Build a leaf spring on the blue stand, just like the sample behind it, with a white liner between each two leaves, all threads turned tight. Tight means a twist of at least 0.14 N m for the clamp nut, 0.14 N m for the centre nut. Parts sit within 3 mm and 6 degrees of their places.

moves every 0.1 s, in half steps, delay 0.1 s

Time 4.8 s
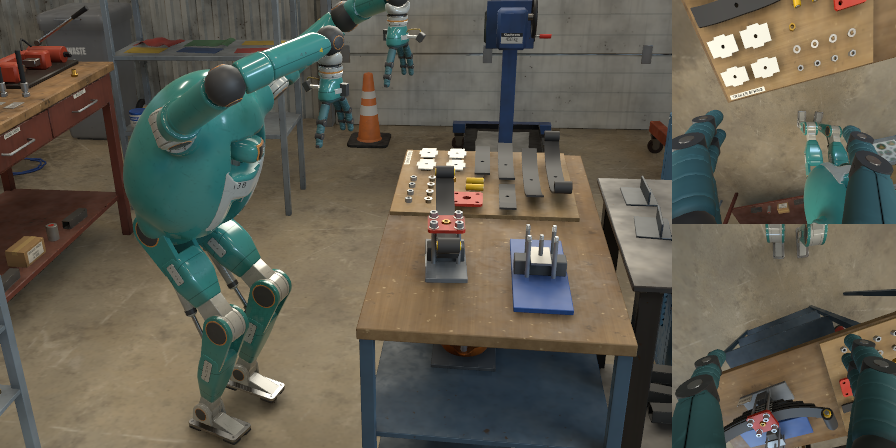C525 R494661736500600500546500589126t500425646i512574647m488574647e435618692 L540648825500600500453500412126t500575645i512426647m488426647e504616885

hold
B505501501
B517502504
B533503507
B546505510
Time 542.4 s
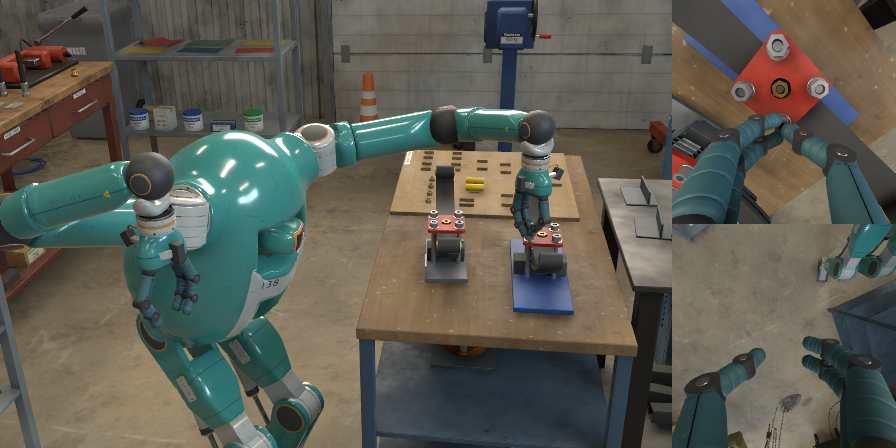C525 R428668528500600500553500585040t500471645i512528646m488528646e362636549 L601692648500600500549499413000t500506643i512490647m488493647e564652710

L500512500502534502500t500483490i500519491m500517491
L502512500502532502500
L502514500500520502500t500481489i500520490m500517491
hold
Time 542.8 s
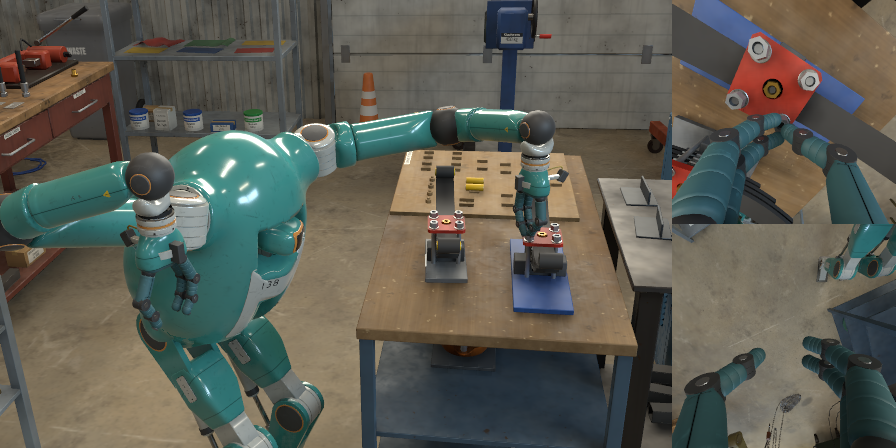C525 R428668528500600500553500585040t500471645i512528646m488528646e362636549 L601692648500600500529500404000t500505643i512489647m488494646e564652710

Lt500480488i500522489m500518490
hold
Lt500479487i500523489m500519490
Lt500478486i500524488m500520489
L502514500502504500500
L502514500502514500500
L502514500500526500500
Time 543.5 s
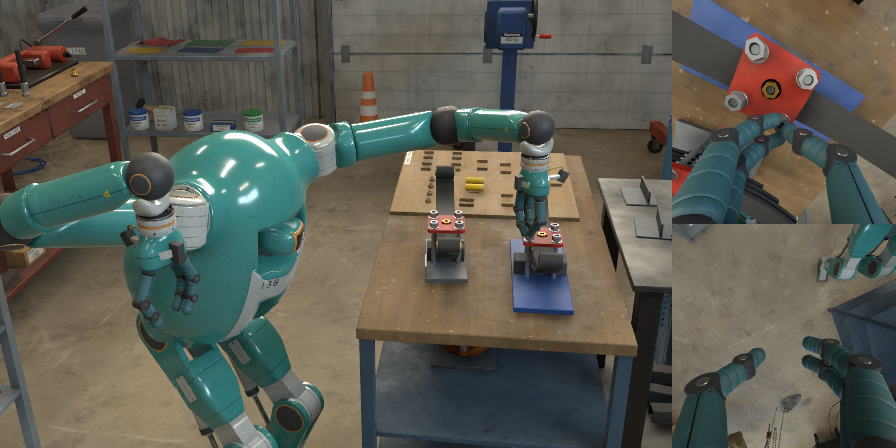C525 R428668528500600500553500585040t500471645i512528646m488528646e362636549 L601692648501600500526500403000t500505643i512489647m488495646e564652710

L502514502500532502500
L502514502500532502500
L502514502500520502500
L502514502500508500500
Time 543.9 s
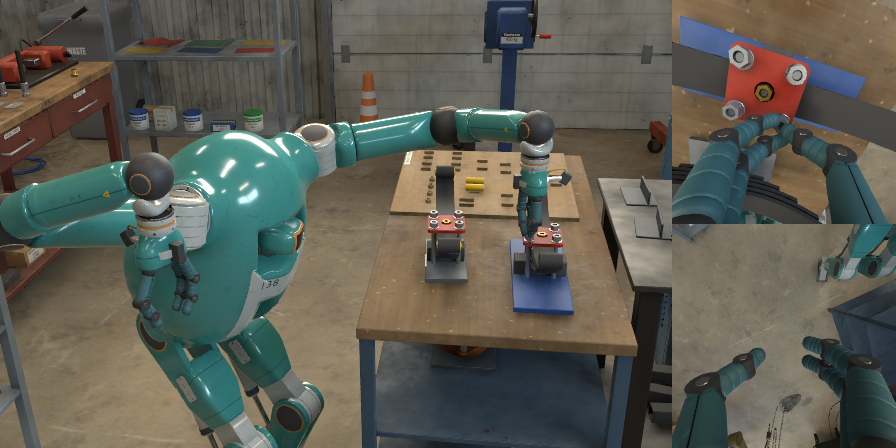C525 R428668528500600500553500585040t500471645i512528646m488528646e362636550 L601692648500600500505500400000t500505643i512488647m488499644e564652710

Lm500513492
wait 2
L500508500t500481489i500522490m500510494
L500498498500498500500t500492495i500512494m500500498
L500474498500496500500t500506501i500501498m500489502
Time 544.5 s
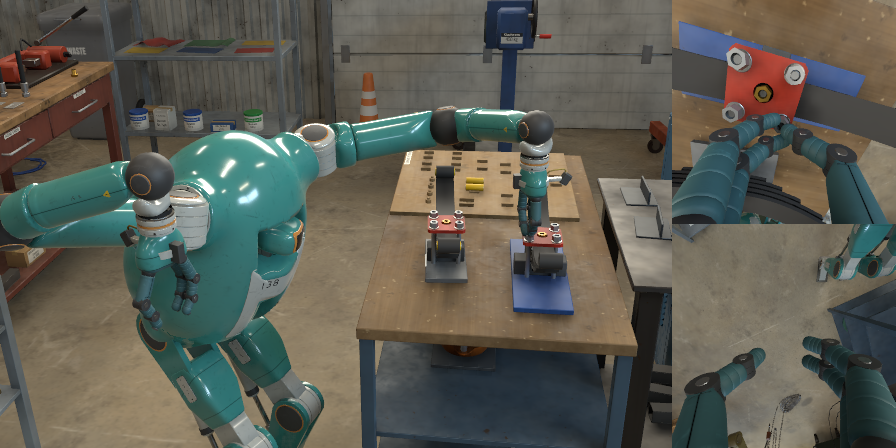C525 R429668528500600500553500585040t500471645i512528646m488528646e362636549 L601692648501600500504500400000t500505643i512488647m488501643e564652710

L500456498500492500500t500511502i500497499m500486503
L500478498500480502500i500494501
L502518502500472502500t500507502
L503532504500480502500
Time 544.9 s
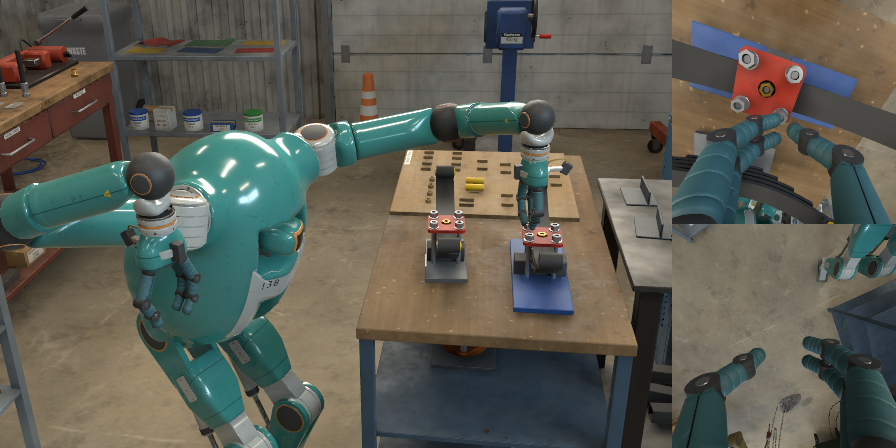C525 R429668528500600500553500585040t500471645i512528646m488528646e362636550 L601686648501600500512500401009t500514645i512488646m488488646e564650709

L503526504500492500500
L500514500m500499500
hold
L500502500
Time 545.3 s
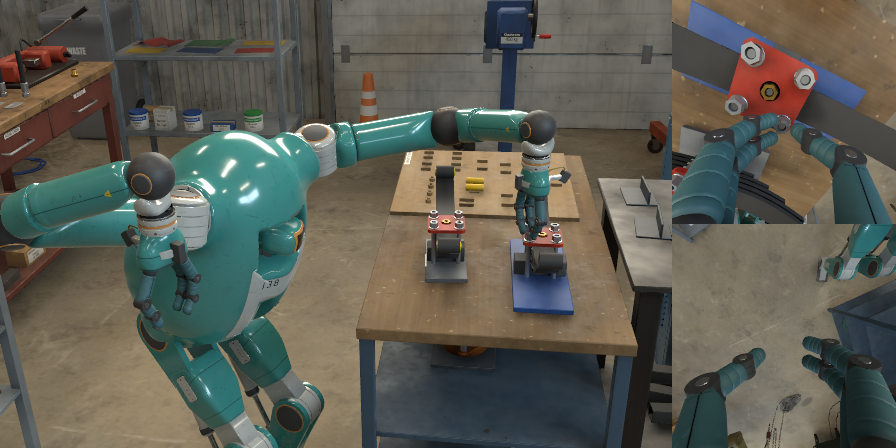C525 R429668528500600500553500585040t500471645i512528646m488528646e362636549 L601692648500600500521500402013t500516645i512486646m488486646e564652710

hold
hold
hold
L500498500500486500500
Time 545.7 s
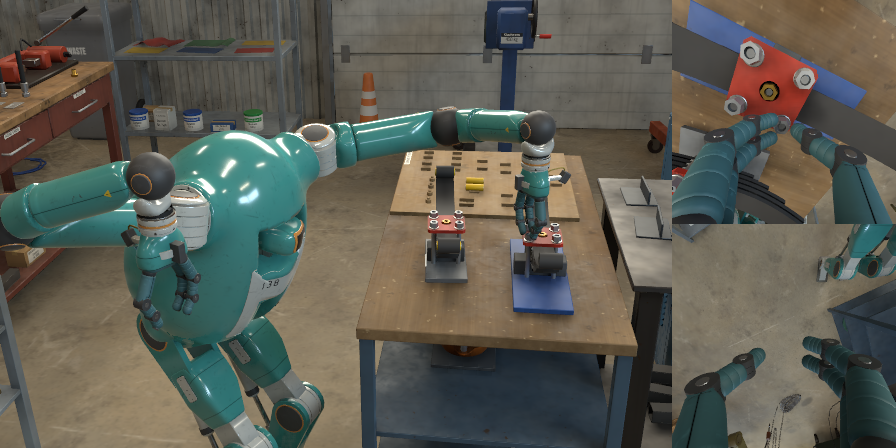C525 R429668528500600500553500585040t500471645i512528646m488528646e362636550 L601692648500600500521500402013t500516645i512486646m488485646e564652710

L502496500500472500500
L502498500500466500500
L502500500500466500500
L500500500500466500500
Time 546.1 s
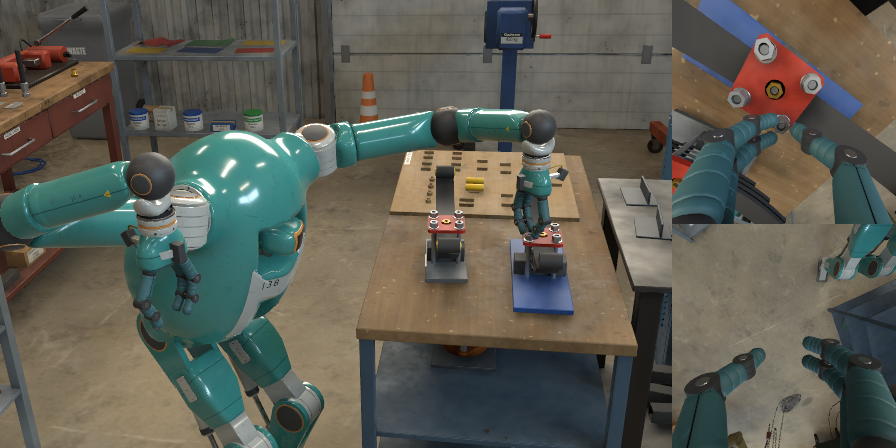C525 R429668528500600500553500585040t500471645i512528646m488528646e362636550 L602691648500600500540500408013t500516645i512486646m488485646e564652709

L500500500500466500500
L500500502500466500500
L500500502500468500500
L500502500500480500500
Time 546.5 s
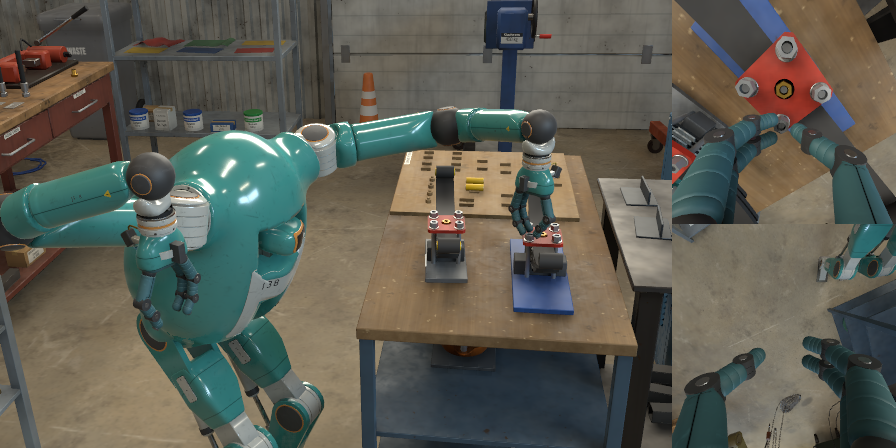C525 R429668528500600500553500585040t500471645i512528646m488528646e362636550 L602691648500600500562500422013t500516645i512486646m488485646e564652710

L500504500
L500504500
hold
hold
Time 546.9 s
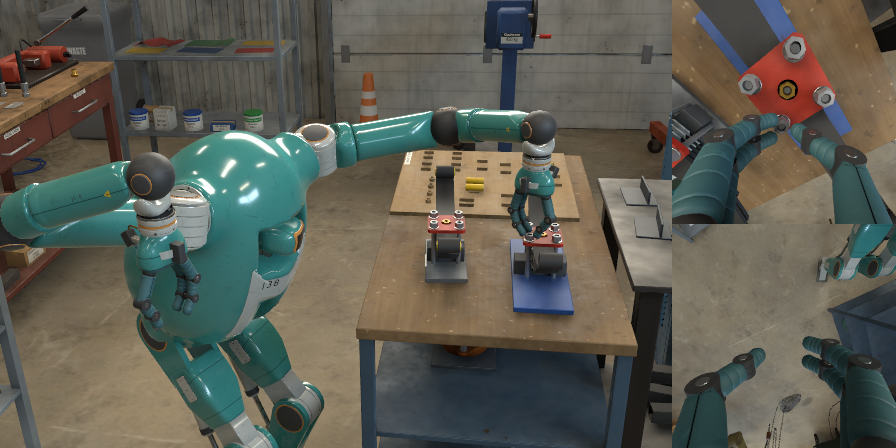C525 R429668528500600500553500585040t500471645i512528646m488528646e362636549 L602692648500600500566500425013t500516645i512486646m488485646e564652710

L500500500500506500500t500496500i500504500m500504500
L500500500500508500500t500495500i500505500m500505500
L500500500500506500500t500495500i500505500
Lt500495500i500505500m500505500
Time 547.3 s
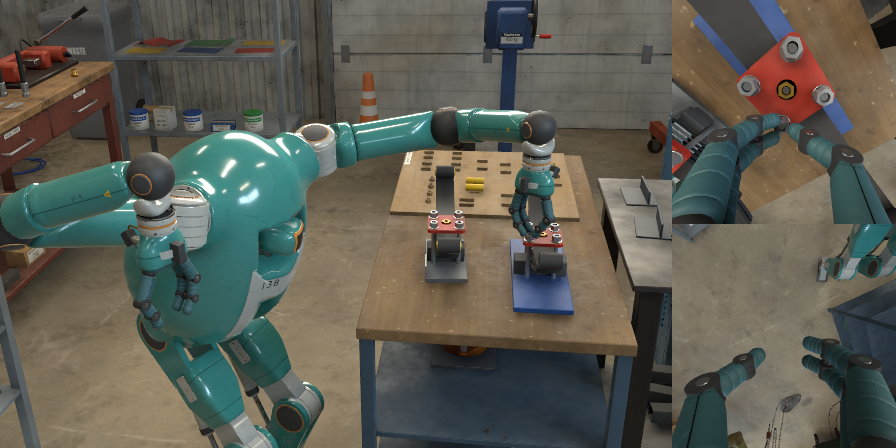C525 R429668528500600500553500585040t500471645i512528646m488528646e362636549 L602692648500600500564500423007t500512645i512489647m488489647e564652710

Lt500497500i500505500m500505500
Lt500501500i500506500m500505500
Lt500495498i500504498m500504498
L500504500t500493497i500504497m500504497
L500508498t500492497i500505497m500505497
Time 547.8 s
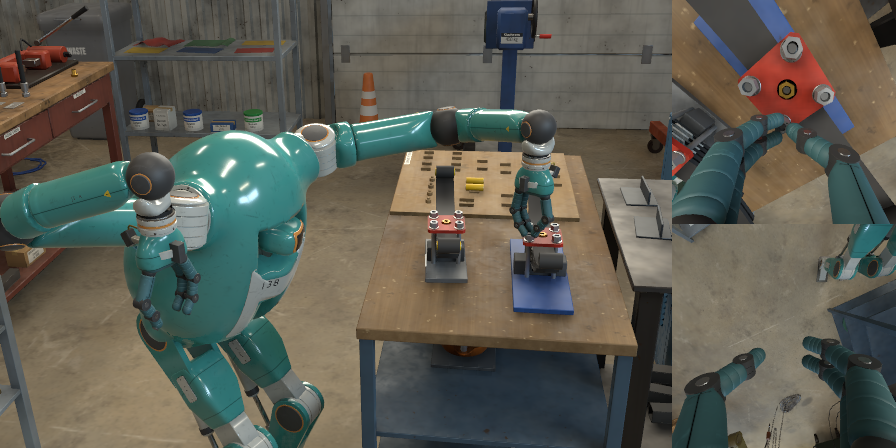C525 R429668528500600500553500585040t500471645i512528646m488528646e362636549 L602692649500600500563500422002t500510646i512492648m488491647e564652710

L500512498i500506498m500506498
L502514498t500495499
Lt500495498i500507497m500507497
Lt500494498i500508497m500508497
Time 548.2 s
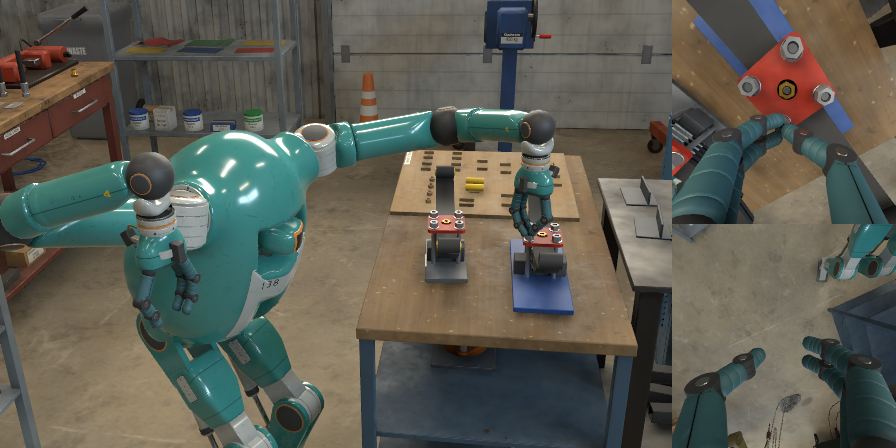C525 R428668528500600500553500585040t500471645i512528646m488528646e362636550 L602692649500600500563500423000t500506644i512492647m488491647e564652710

Lt500493497
L500514498500502500500i500509496m500509496
L500514498500508500500t500492496i500510496m500510496
L500514498500514502500
L500514498500518502500t500490495i500511495m500511495
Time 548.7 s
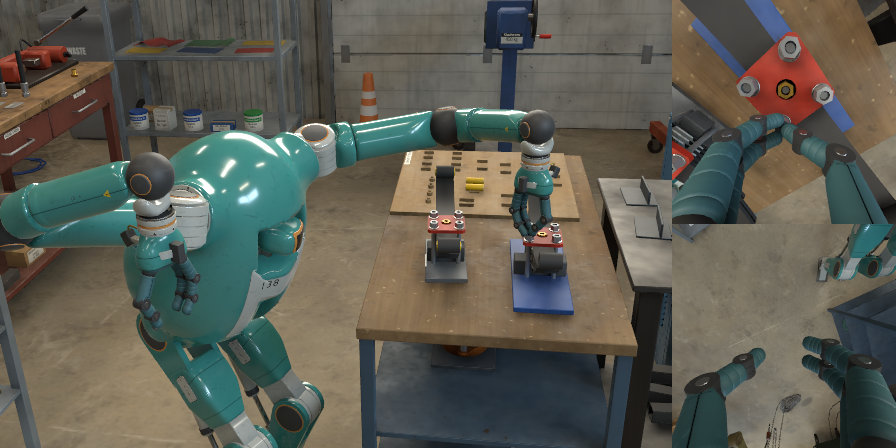C525 R429668528500600500553500585040t500471645i512528646m488528646e362636549 L602692649501600500560499420000t500506644i512492647m488491647e564652710

L502514498500518500500
L502514498500512500500t500488494i500513494m500512494
hold
L502514500502502502500t500487493i500515493m500513494
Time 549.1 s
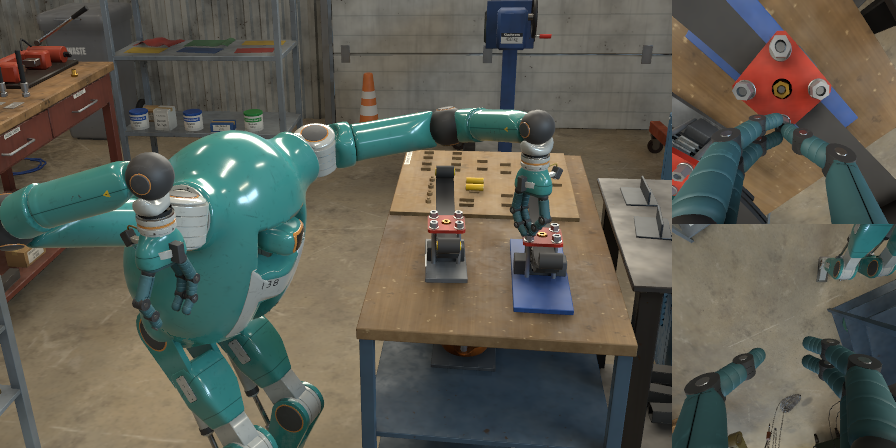C525 R428668528500600500553500585040t500471645i512528646m488528646e362636549 L601692648501600499552499415000t500506644i512491647m488492647e564652710

hold
Lt500485492i500516493m500515493
hold
L502514500500502500500t500484491i500517492m500516492
L500514500500510500500
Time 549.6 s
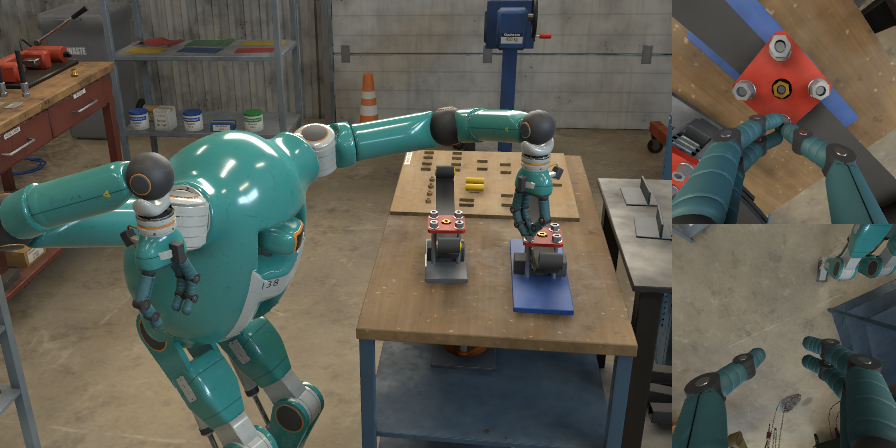C525 R428668528500600500553500585040t500471645i512528646m488528646e362636549 L601692648500600500552500415000t500505644i512491647m488492647e564652710

L500514500500516502500t500482490i500519491m500517492
L502514500500518502500
L502514500502518502500t500481489i500520490m500518491
L502514500502512500500
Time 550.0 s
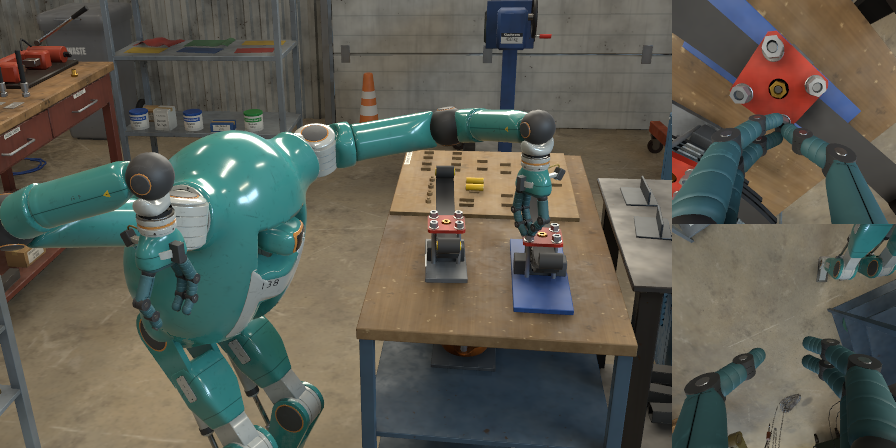C525 R428668528500600500553500585040t500471645i512528646m488528646e362636549 L601692648500600499543499410000t500506644i512491647m488492647e564652710

L502514500500506500500t500479488i500521490m500519490
hold
Lt500478487i500522489m500521490
hold
Lt500477486i500524488m500522489
Li500523488
L500508498t500484491i500517492m500515492
L500498498500498500500t500498498i500505497m500503497
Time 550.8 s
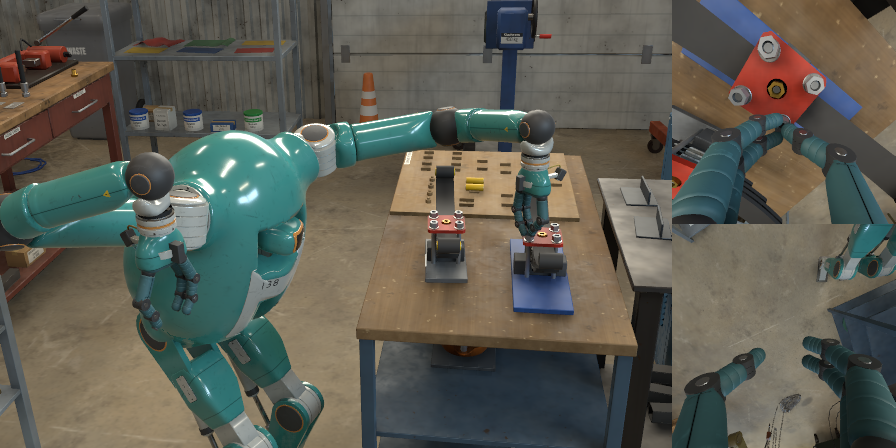C525 R428668528500600500553500585040t500471645i512528646m488528646e362636549 L601692648501600499540499408000t500506644i512491647m488492647e564652710

L502476500500496500500t500509501i500496499m500494499
L508456503500490500500t500511502i500494500m500493500
L529466518500468500500m500493501
L547498534500448500500
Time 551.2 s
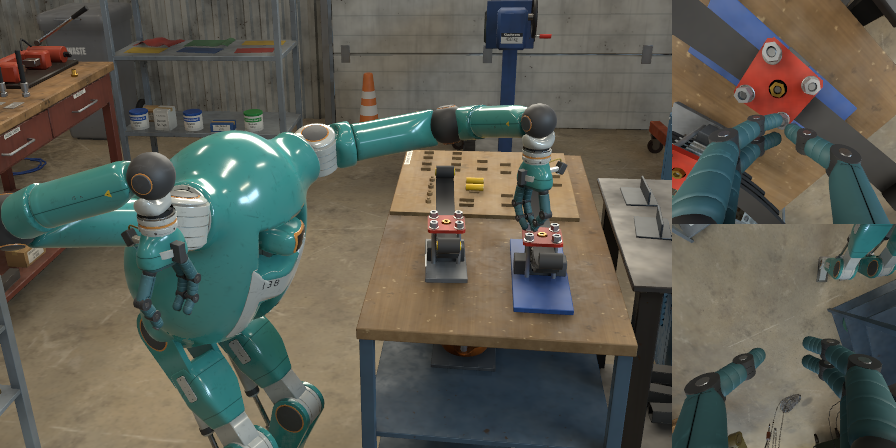C525 R429667528500600500553500585040t500471645i512528646m488528646e362636549 L602687649500600500544499410006t500512645i512489646m488488646e564650709

L541528531502454500500t500501500i500499500m500499500
L521544517502474500500
L507540505500490500500
L502528502
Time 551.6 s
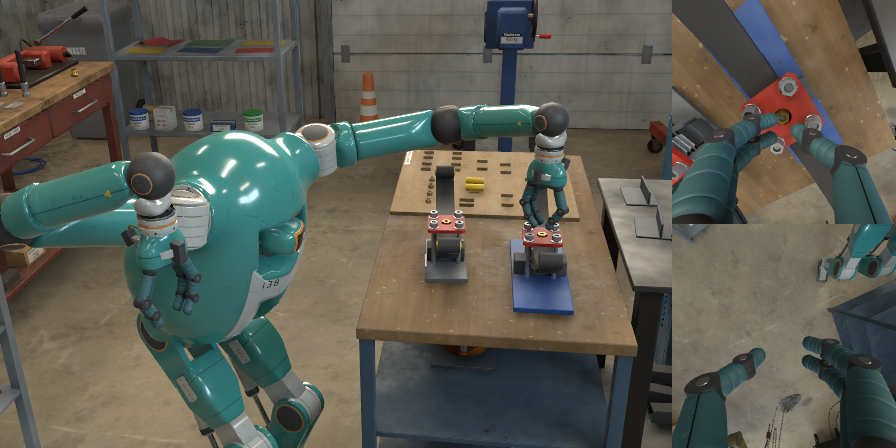C525 R429668528500600500553500585040t500471645i512528646m488528646e362636550 L610691654500600500569500427014t500516645i512485647m488485646e564652709

L500514500
hold
hold
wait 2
L500502500500504500500t500495500i500505500m500504500
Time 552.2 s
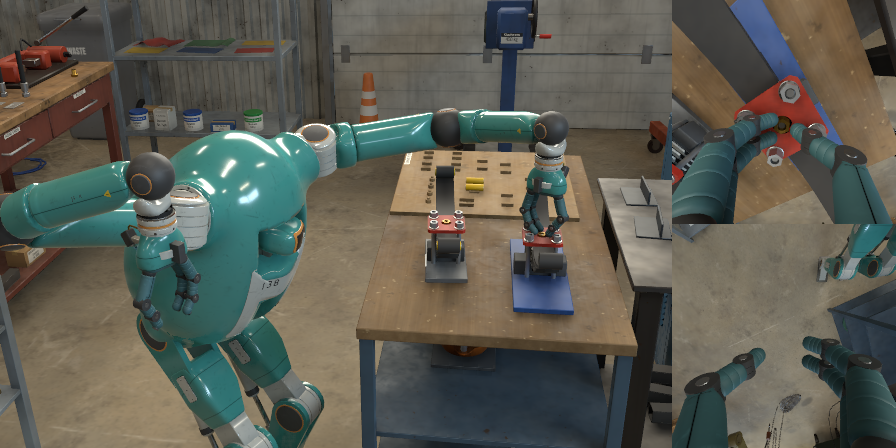C525 R429668528500600500553500585040t500471645i512528646m488528646e362636550 L610694654500600500570500428013t500516645i512486647m488485646e564653710

L500502500500506500500
Li500505500m500504500
Lt500495500i500505500m500504500
Lt500501500i500505500m500504500
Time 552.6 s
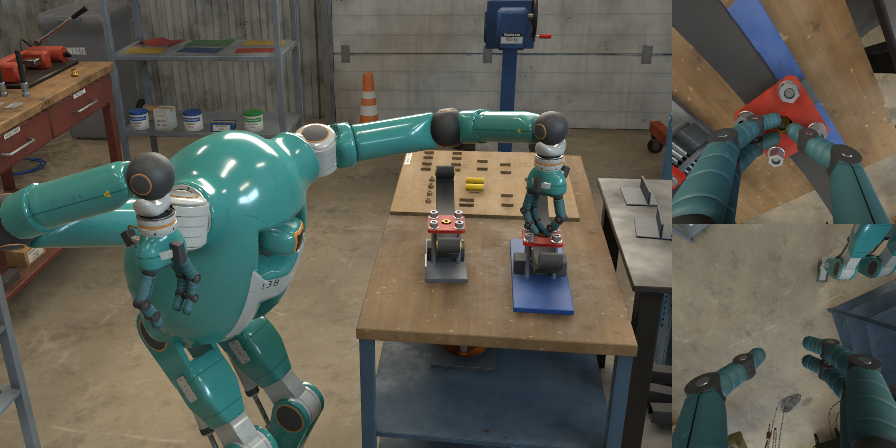C525 R429668528500600500553500585040t500471645i512528646m488528646e362636550 L610694654500600500568500426006t500512645i512489647m488489646e564653710

Lt500501500i500506500m500504500
Lm500504500
L502504498t500494498i500505498m500502499
L502508498t500493497i500505497m500503498
L502510498t500493497i500506497
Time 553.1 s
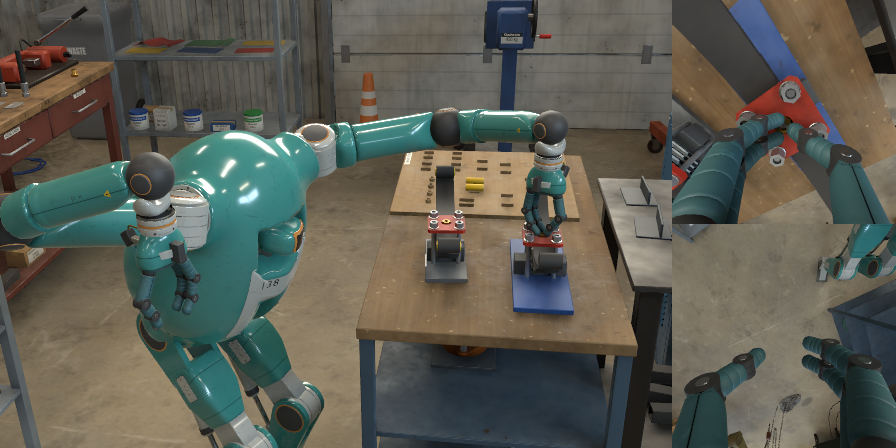C525 R429668528500600500553500585040t500471645i512528646m488528646e362636549 L610694655500600500568500427002t500511645i512492648m488493647e564653710

L502510498t500495498i500507497m500504498
Lt500496498m500505498
Lt500495498i500508497
Lt500494497i500509496m500506497
L502510498500502500500
L502510498500508500500t500492497i500510496m500507497
L502510498500516500500
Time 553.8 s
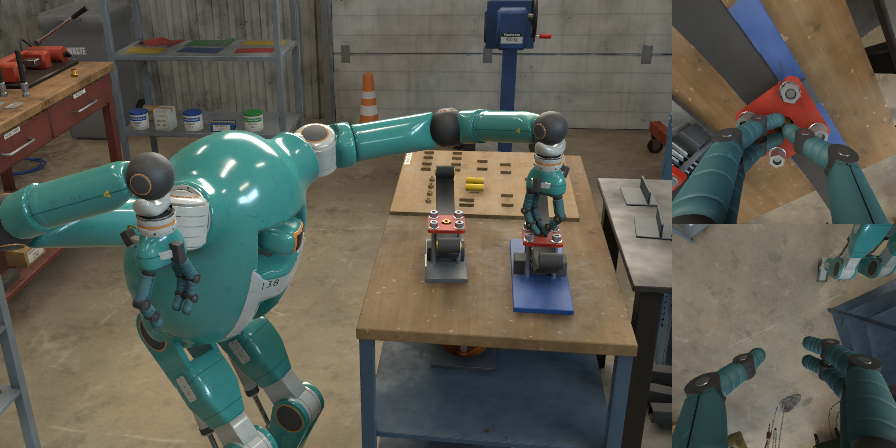C525 R429668528500600500553500585040t500471645i512528646m488528646e362636549 L610694655500600500567500426000t500507643i512492647m488493646e564653711

L501510496500520502500t500491496i500511495m500509496
L502510498500518502500
Lt500490495i500513495m500510496
L502510498500504500500t500489494i500513494m500511495
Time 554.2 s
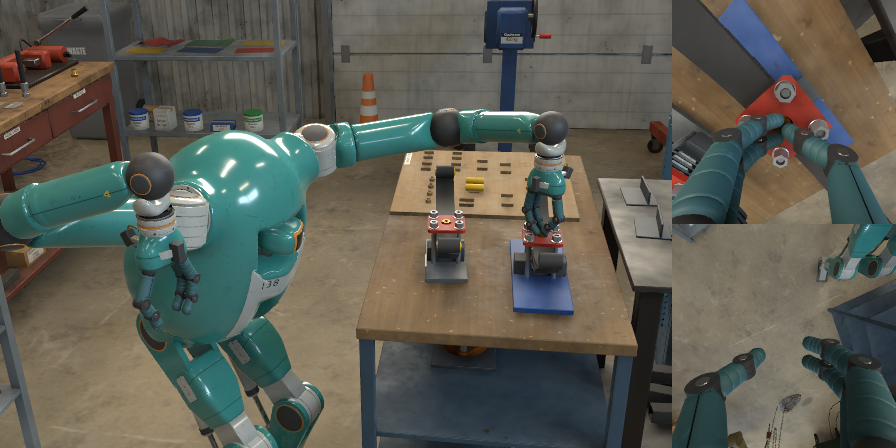C525 R429668528500600500553500585040t500471645i512528646m488528646e362636549 L610694654500600500558500419000t500506644i512492647m488492646e564653710

hold
Lt500487493i500515493m500512494
hold
Lt500486493i500516493m500513494
L502510498500504500500t500485492i500517492m500514493
L502510498500514500500
